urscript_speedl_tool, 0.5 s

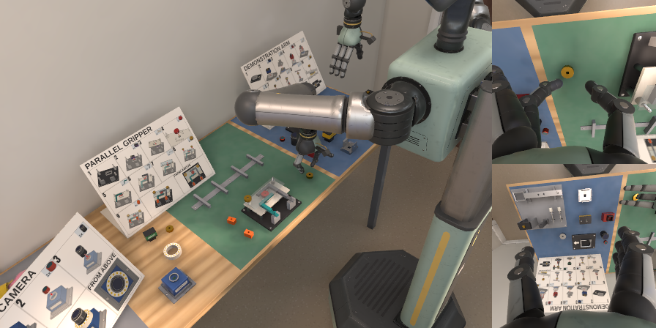R 313 756 1346, 0 100 0, -70 0 -72, 126, tips 0 -75 145, 23 74 147, 0 74 147, -23 74 147. L 135 1033 1102, -1 100 -1, -80 -1 -60, 35, tips 0 27 145, 23 -102 129, 0 -26 146, -23 -101 131. Base. Camera 1098, -6 67 74, 100 9 0

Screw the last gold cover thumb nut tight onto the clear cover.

speedl(in_tool([0.000, -0.001, 0.000, 0.00, 0.00, 0.00]), a=5) # right
rq_move(0) # right
set_thumb([0.000, 0.000, 0.000]) # right
set_index([0.000, 0.000, 0.000]) # right
set_middle([0.000, 0.000, 0.000]) # right
set_ring([0.000, 0.000, 0.000]) # right
speedl(in_tool([0.001, -0.027, 0.009, 0.00, 0.01, -0.26]), a=5) # left
rq_move(183) # left
set_thumb([0.000, 0.000, 0.000]) # left
set_index([0.000, 0.000, 0.000]) # left
set_middle([0.000, 0.000, 0.000]) # left
set_ring([0.000, 0.000, -0.002]) # left
set_base([0.000, 0.000, 0.000])
